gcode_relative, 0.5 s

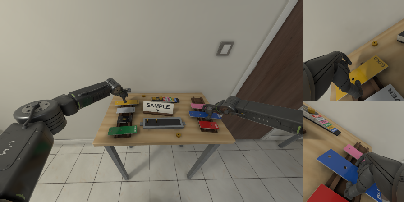R 577 -353 19, 2 16 -99, 99 -13 0, 32, tips 13 9 91, 13 70 92, 5 37 63, -8 34 55, -18 32 50. L 713 161 48, 1 -15 -99, -100 -7 0, 32, tips 13 -9 91, 13 -70 92, 5 -37 62, -8 -34 55, -18 -33 50. Base. Camera 140 -3 506, 77 -2 -64, -2 -100 0

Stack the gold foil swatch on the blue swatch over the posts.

T1 G91 G1 X0.3 Y0.0 Z-0.1 A0.0 B0.0 C0.0 S27.4
T1 M100 (thumb) 0.1 3.2 -0.2
T1 M100 (index) -0.3 -4.2 -0.8
T1 M100 (middle) 0.1 0.0 -1.9
T2 G91 G1 X0.0 Y0.0 Z0.0 A0.0 B0.0 C0.0 S32.4
